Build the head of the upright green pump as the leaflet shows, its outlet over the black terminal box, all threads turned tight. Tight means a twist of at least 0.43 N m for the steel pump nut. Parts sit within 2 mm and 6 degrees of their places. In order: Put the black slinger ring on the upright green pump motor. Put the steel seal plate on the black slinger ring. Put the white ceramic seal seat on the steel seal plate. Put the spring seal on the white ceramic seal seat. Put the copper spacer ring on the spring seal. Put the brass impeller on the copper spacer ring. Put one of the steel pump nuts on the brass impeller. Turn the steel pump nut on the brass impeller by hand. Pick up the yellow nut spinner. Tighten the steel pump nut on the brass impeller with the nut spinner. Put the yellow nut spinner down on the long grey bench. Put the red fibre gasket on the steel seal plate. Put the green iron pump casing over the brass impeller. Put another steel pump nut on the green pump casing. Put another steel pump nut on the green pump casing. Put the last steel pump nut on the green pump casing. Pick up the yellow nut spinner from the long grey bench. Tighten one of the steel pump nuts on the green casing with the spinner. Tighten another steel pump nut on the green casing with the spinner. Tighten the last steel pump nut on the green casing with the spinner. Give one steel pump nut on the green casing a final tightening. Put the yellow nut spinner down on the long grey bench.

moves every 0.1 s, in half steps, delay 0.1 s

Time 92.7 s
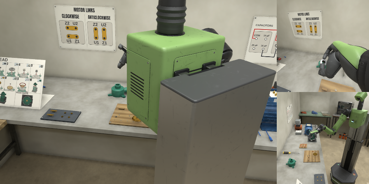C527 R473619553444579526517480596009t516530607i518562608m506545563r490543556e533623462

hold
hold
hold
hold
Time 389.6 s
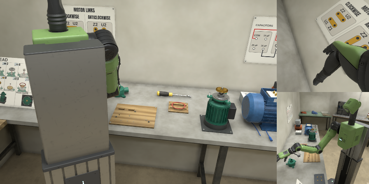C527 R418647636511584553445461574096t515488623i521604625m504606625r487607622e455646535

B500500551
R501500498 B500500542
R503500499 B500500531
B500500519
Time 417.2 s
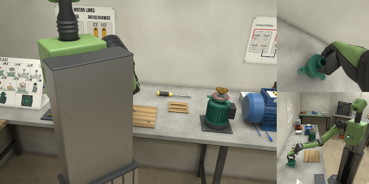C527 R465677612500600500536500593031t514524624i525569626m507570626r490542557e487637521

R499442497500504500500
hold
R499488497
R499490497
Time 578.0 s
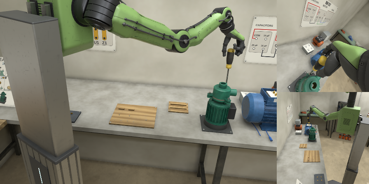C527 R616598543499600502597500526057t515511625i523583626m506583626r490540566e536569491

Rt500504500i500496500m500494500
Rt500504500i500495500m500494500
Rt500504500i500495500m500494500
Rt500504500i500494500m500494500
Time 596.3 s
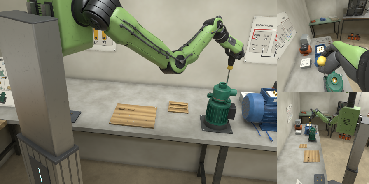C527 R616598537524579557587509452026t514526624i524566625m505567625r490542556e532586475

R500502506494496504500t500499500i500501500m500501500r500499500
R503502510485492511500t500498500i500502500m500502500r500499501
R505500510473482515500t500497500i500504500m500503500
R508496512459466518500
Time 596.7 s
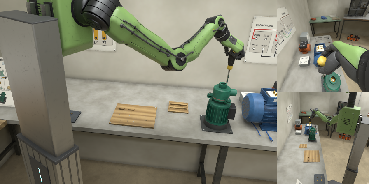C527 R616598538517584552588510454030t514523625i524567625m505569625r490542556e533584477

R508494512449448521500
R506494511444428517500i500501500r500499504
R503494510445414509500t501500500i500501500r500499505
R498496510449406500500t501501500r500499506
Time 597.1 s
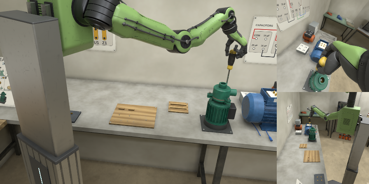C527 R617598539490598519599511491034t514521625i524570626m505570625r490541559e538569488

R496498511452402492500m501501501r500499505
R495502509453404482500r500499504
R493502508455406472500
R489504506455410461500
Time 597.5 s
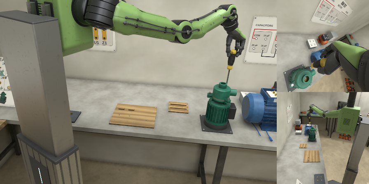C527 R616598539500598479585511552034t515522625i524571626m506571626r490540565e539560494

R485504505458416454500
R485506501466432455500
R489504500476452461500
R494502498487474478500
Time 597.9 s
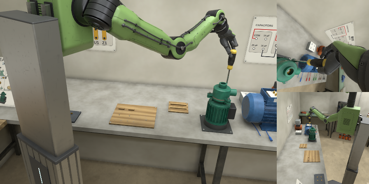C527 R615598540545583466548510587034t515522625i524571626m506572626r490540566e533576489

hold
R502500501
hold
Rt500503500i500497500m500497500
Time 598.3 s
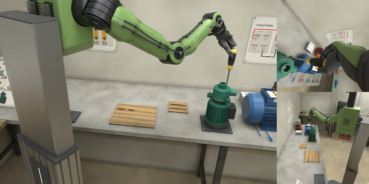C527 R615598540553578467542510590034t515522625i524571626m506572626r490540566e532580487

Rt500506500i500494500m500494500
R500500500501502503500m500494500
R502500501504506506500t500501500i500499500m500494500
R502500501505512510500m500494500
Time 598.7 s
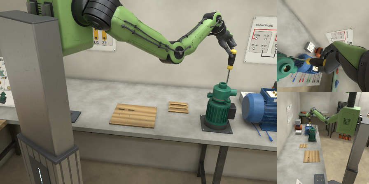C527 R615598540551579466543510590027t515525625i524567626m506566626r490540566e532580487

R504498501510522519500t501508498i499495499m500497498
R506498500515534529500t502517496i499491498m500495497r500501498
R511498500524552537500t502518495r500500497
R512496496534568541500m499494498r500500497
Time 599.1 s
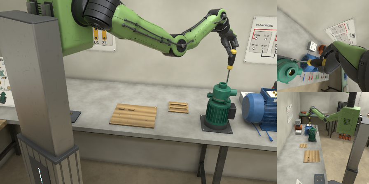C527 R616598540531589466558511581025t515526624i524566626m507564625r490540564e534573491

R511498494540578537500r500500497
R509498493541582528500t501515496r500500497
R505498491542586520500t501516496i498491497r500500497
R503500493542588514500t501515496r500501497
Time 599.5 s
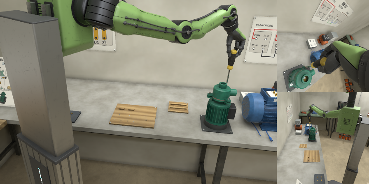C527 R616598539493599486591512540024t515527624i524566626m506564625r490540561e539560494

R501500492545588506500i499492498r500501497
R499502491546586498500
R495504492551580490500t502517496i499492498r500501498
R492504493558574484500t502519495i499491497m500493498
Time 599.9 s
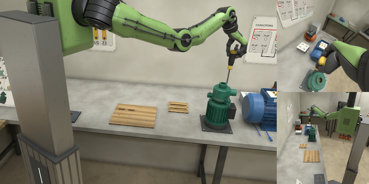C527 R617598538494597524598511483024t514526624i524565626m506564625r490541557e538567489

R490506494557558479500t502521494i498490497m500492498r500501499
R491506495550538476500r500501499
R494506500532518482500
R499504504515506493500
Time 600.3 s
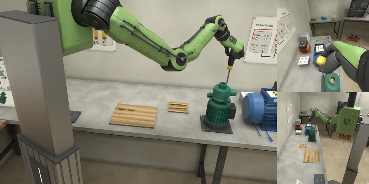C527 R616598537522581555588509453023t514527624i523565625m506565625r490543556e533584477

hold
hold
R500502506497498501500t503518495i499492498m500493498
R500502504493496506500t501508498i500497499m500497499
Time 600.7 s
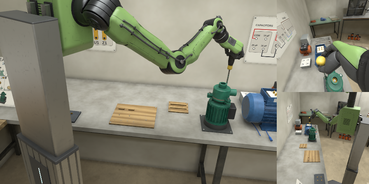C527 R616598538523579557587509452023t513526624i523565625m506565625r490543555e532586475

R502500505485492511500t500499500i500501500m500501500
R505498508475484516500t500498500i500502500m500502500
R508498512461466519500t500497500i500503500m500503500
R508496512449446521500t500497500i500504500m500504500
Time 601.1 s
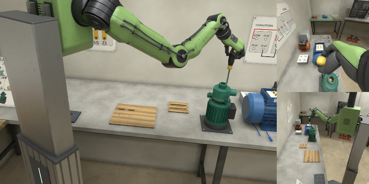C527 R616598538512588547590510458028t514524624i524567626m506567625r490543555e534582479

R506494513445428515500t500497500
R503494510445414509500t501499500i500503500r500498505
R501498509449406500500m500501501r500499505
R496498509452404492500r500499506
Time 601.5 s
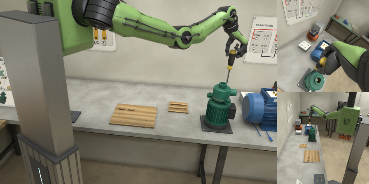C527 R616598539488599508599512506034t514522624i524571626m506570625r490542558e539565490

R492500510451402481500m500501500r500499506
R490502509452404473500
R489504506455410461500r500499503
R487504506458416454500
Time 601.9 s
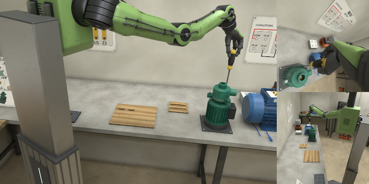C527 R616598540510595472575511565035t514522624i524571626m506571625r490540565e538563494

R487506501466432455500r500500501
R490504498476452463500
R494502498489474479500
R498500499497492492500
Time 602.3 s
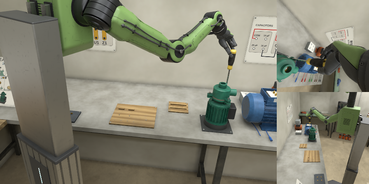C527 R615598540551579466543510590035t514522624i524571626m506571625r490540566e532579488

hold
hold
R499500502500500500500
R500500500t501503500i500497500m500498500
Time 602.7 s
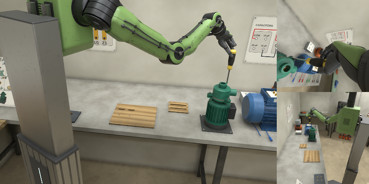C527 R615598540553578467543510590035t514522624i524571626m506571625r490540566e532580487

Rt501505500i500495500m500496500
R502500501501502503500t501505500i500495500m500496500
R502500501503508508500t501500500i500499500m500496500
R502500501505512510500t500502499i500498499m501500500
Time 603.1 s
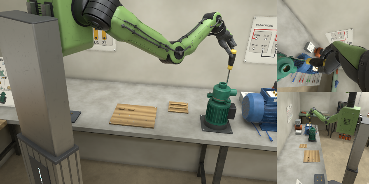C527 R615598540551579466543510590030t515524625i524568626m506568625r490540566e532580487

R504498501510522519500t501510498i499494499m500497499r500500499
R506498500515534529500t501519496i499491498m500494498r500500497
R511496500525552535500t502522494i499489497m499492497
R512498496534568541500t502520494m500491497r500500497
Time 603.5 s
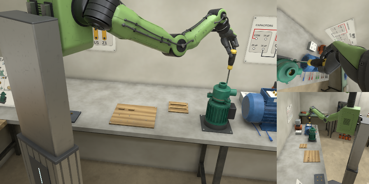C527 R616598540531589466558511581027t515526624i524568626m506568625r490540564e534573491

R511498494540578537500t502520494i498489497m500490497r500500497
R507500492540582530500
R505500491542586520500r500500497
R504502491542588514500
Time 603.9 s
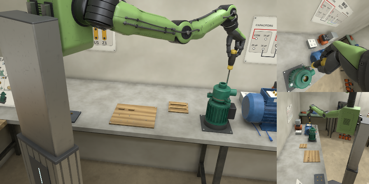C527 R616598539493599486591512540026t515526624i523566625m506567624r490540561e539560494

R501502492545586506500r500501497
R498502493547586501500
R496504494552582492500
R492506493558574484500i499492498r500501498
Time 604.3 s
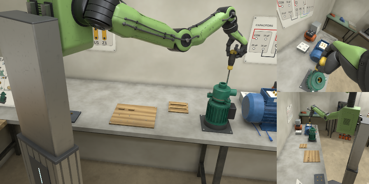C527 R616598538493597524598511483025t515526624i523565625m506567624r490541558e538567489

R491508495556556477500
R491508496550538476500
R493506502534520483500
hold
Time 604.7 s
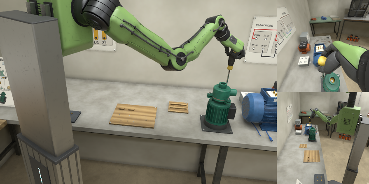C527 R616598537521581555587509452025t515526624i523565625m506567624r490542556e533584477

hold
hold
R498502506497498501500t501518495i499493498m500492498r500501500
R500502504494496504500t500508498i500497499m500497499
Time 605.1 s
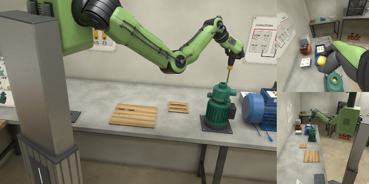C527 R616598538523579557587509452026t515526624i523565625m506567624r490542556e532586475

R502500507486492510500t500499500i500501500m500501500r500499500
R505498510475484516500t500498500i500502500m500502500r500499500
R508498512459466518500t500497500i500503500m500503500
R508496512449446521500i500503500
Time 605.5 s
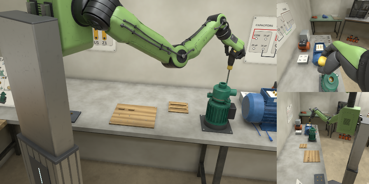C527 R616598538512588547590510458030t515523624i524567625m507569624r490542556e534582479

R506494511444428517500i500503500r500500501
R503494510445414509500i500503500m500499501r500499504
R498498510449406500500m500500501r500499505
R496500511452404492500r500498506
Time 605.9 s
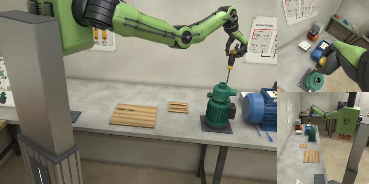C527 R616598539488599508599512507034t515522624i524571625m507571625r490541558e539565490

R494500510453404482500r500499506
R493502508453406471500
R489504506455408461500
R486504503458416454500r500500501
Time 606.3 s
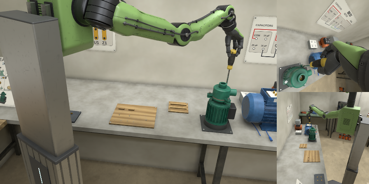C527 R616598540511595472575511565034t515522624i524571626m507571625r490540565e538563494

R487504501466432455500
R489504500476452463500r500500501
R494502500487474478500
hold
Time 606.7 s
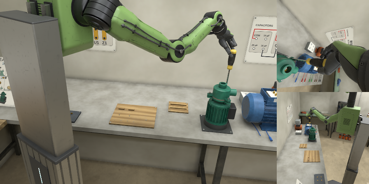C527 R615598540551579466544510589034t515522624i524571626m507571625r490540566e532579488

hold
hold
R500500500502502501500t500504500i500495500m500496500
R500500500501504503500t500505500
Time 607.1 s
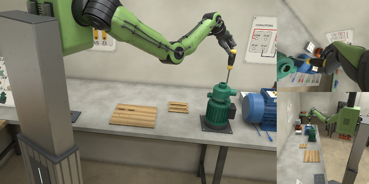C527 R615598540553578467542510590034t515522624i524571626m507571625r490540566e532580487

R502500501503508508500t500505500i500494500m500496500
R502498501506514513500t500504500i500494500m500496500
R504498500511524521500t500499500i500499500m500496500
R508498501516538530500t500502499i500498499m499500500
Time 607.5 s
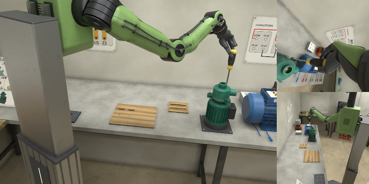C527 R615598540545583466548510587026t514525625i524566626m507566625r490540566e532578488

R511498498526556538500t501511497i499495498m500498499r500500499
R512496496534570539500t502519495i499491498m500495498r500500497
R511496494538578534500t503522494i498489497m500492497
R507498492541584526500r500500497
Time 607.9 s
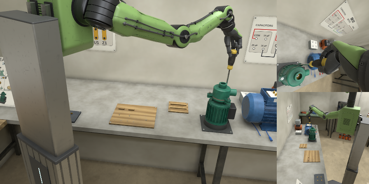C527 R616598539507596473578511562024t514527624i524565626m507566625r490540564e537565493

R504498491542586518500m499491497r500500497
R503500493543588512500r500500497
R501502492545586506500m500492498r500500497
R498502493548584499500
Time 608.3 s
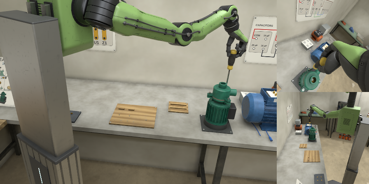C527 R616598539488599506599511509023t515527624i523564625m506565624r490540561e539562492

R494504493554580488500r500501497
R490506492558572482500
R490506492556554477500
R493508497547534477500r500501499
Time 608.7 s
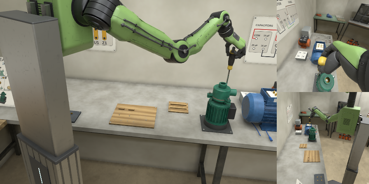C527 R616598538511589545591509460023t515526624i523564625m507565624r490541557e535577483

R495506502529516485500
hold
R500502506503500499500i499491497r500501499
hold
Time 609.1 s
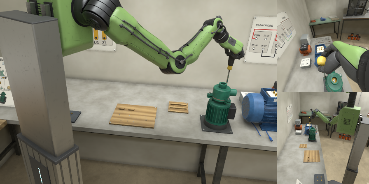C527 R616598537523579557587509452023t515526624i523564625m507566624r490542557e532586475

Rt502516496i499493498m499494498
R500502504499498502500t500505499i500498499m500498499
R500502504494496504500t500499500i500501500m500501500r500499501
R504500506483492511500t500498500i500502500m500502501
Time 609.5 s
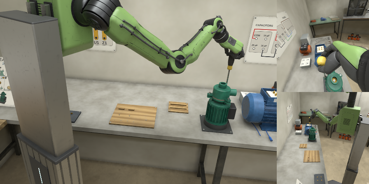C527 R616598538522579557587509452025t514526624i524564625m506566624r490543556e532586475

R506498507473484515500t500497500i499503500m500503501
R506496511461468519500t500497500i500504500m500503500
R506494511449448521500i500503500
R506492511444428517500t500499500i500504500m500501500r500499504
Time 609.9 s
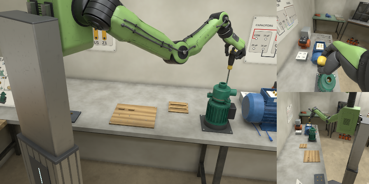C527 R616598539500594534595511471032t515522624i523569625m506570624r490542557e536574486

R505494510445414509500m500501501r500499505
R500498511449406500500i500502500r500499506
R496500509452402492500r500500505
R493502508451404481500r500500504
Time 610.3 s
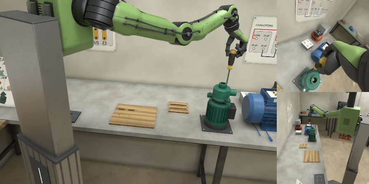C527 R616598539488599498597512522034t514522624i523571625m507571625r490540563e539561492

R491502507453406471500
R489504506455410461500
R487504506458416454500
R486506503466432455500
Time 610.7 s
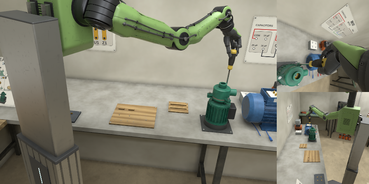C527 R616598540523592468565510575035t514522624i523571625m506571625r490540566e536567493

R489504500476452463500
R494502498487474478500
hold
hold
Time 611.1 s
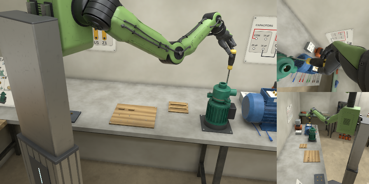C527 R615598539553578467542510590035t514522624i523571625m506571625r490540566e532580487

hold
hold
hold
Rt501505500i500495500m500495500
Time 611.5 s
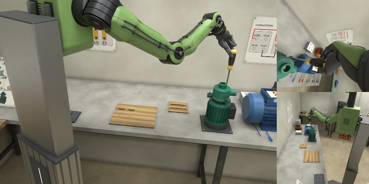C527 R615598540553578467543510590035t514522624i523571625m506571625r490540566e532580487

R500500500501504503500
R502500501503508508500t500505500i500495500m500495500
R502498501506514513500t500504499i500498499m500498499
R504498501511524521500t501512497i500496499m500495498r500500498
